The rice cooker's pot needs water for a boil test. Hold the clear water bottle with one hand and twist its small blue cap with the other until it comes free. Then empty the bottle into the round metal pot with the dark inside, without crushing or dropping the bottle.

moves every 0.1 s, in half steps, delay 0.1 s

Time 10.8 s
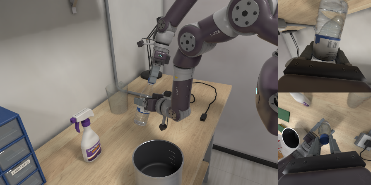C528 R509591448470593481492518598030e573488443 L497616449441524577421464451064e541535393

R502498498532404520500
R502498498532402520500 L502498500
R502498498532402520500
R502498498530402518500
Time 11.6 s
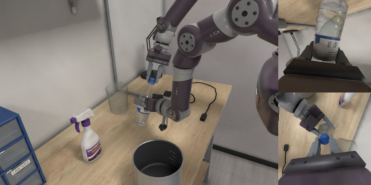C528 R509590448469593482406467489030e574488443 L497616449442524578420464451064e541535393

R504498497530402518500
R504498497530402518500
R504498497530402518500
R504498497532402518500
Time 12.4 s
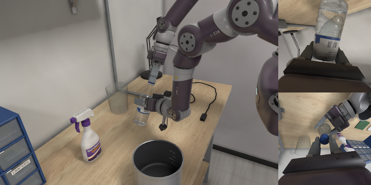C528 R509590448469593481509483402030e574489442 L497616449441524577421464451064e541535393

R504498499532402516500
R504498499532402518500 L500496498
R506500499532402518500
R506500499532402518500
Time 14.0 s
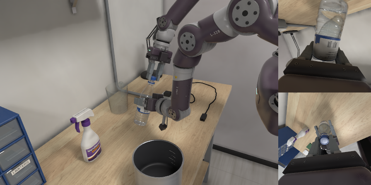C528 R510588448470593481588535531030e576489442 L497616449441525577421464451064e541535393

hold
hold
R510484501500500500506
R520470503
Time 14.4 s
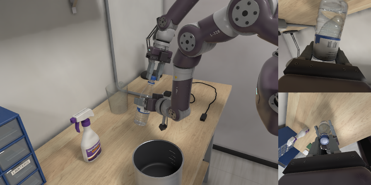C528 R510588448470593481588535531030e577488442 L497616449441524577420464451064e541535393

R542464502503500494500
R565470499505502491500 L503494496
R577494494508502487500 L499486490500500502500
R580524488508502483500 L497476479499500506500
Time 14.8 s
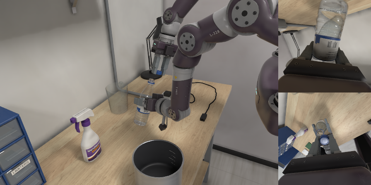C528 R520582449473595484590531531030e584480440 L497616448441524577421464451064e540534393

R573546485508502483500 L490464466497504508500
R563558484508502485500 L486454456497506510500
R556566485508502487500 L481446445496508514500
R550570487508502489500 L480442437496508516500
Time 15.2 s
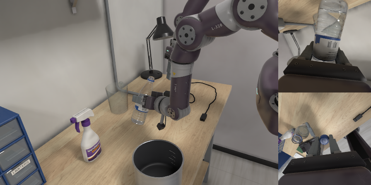C528 R533591447482598489593520531030e584481439 L495609442442523578421459454064e538528388

R544572488507502491500 L479446431494508517500
R542576489505502491500 L479450429494510517500
R538576491505502491500 L478458426496510518500
R531576492507502491500 L476464422495510520500
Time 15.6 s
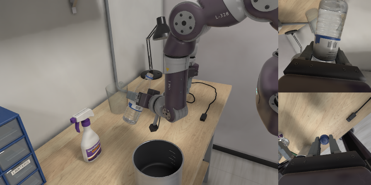C528 R543607445491599494595511530030e578489439 L491598428445521581424449461064e531518375

R527578494507502491500 L475474418493510519500
R525580495505500491500 L475484418491510519500
R521580495505500495500 L475494418493512519500
R519578496504500497500 L477502418493512519500
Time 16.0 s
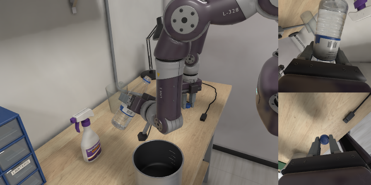C528 R549627443499600499595501530030e568506439 L485593408449517584429436471064e524515354

R514572498e467566506 L477514416491510519500e490510456
R510564497 L479522418491508519500e479532429
R506554499 L480532423493510519500
R504544501 L480538427494510517500
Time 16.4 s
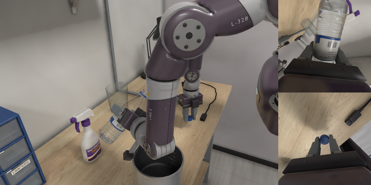C528 R551643442501600500595499530030e563519439 L480597391454515587437425480064e520523338

R504530501 L480536435494508515500
R506524501 L486540442494506513500
R504518503 L490536452494504511500
R502514502 L493530463495504509500
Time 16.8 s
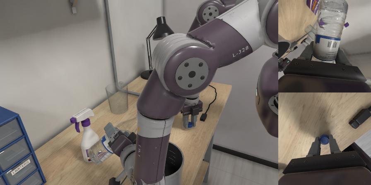C528 R551650442500600500595499530030e562525439 L475606377458514590444418487064e519533326

R504510501 L495522475497502508500
R502508500 L496516481497502506500
hold
hold
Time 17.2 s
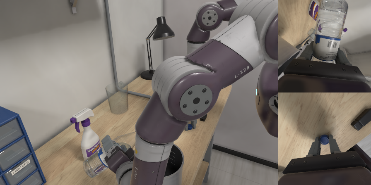C528 R551652442500600500595500530030e562527440 L474612371460514591448415490064e518538323

L502496500
hold
hold
hold
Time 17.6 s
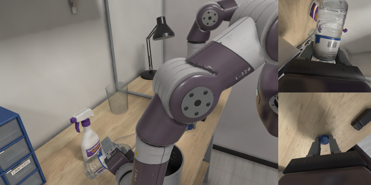C528 R551652442500600500595500530030e562527439 L474612371460514590447416490064e518538323

L502496502500500502500
L501494504
hold
hold
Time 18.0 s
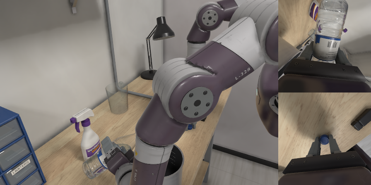C528 R551652442500600500595500530030e562527440 L474612371460514591448415490064e518538323

hold
R504500501 L498496500499500510500
R504498501500502500527 L494496497498500518500
R504496501 L490496497495500524500
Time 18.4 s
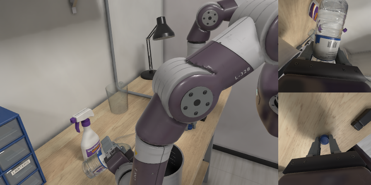C528 R551652442500600500595500530030e562527440 L473611371459513590452413490064e518539323

L490494497494498529500
R502496500 L492490499494498529500
R502492502 L496488499494500527500
R502480502 L498488500495500524500
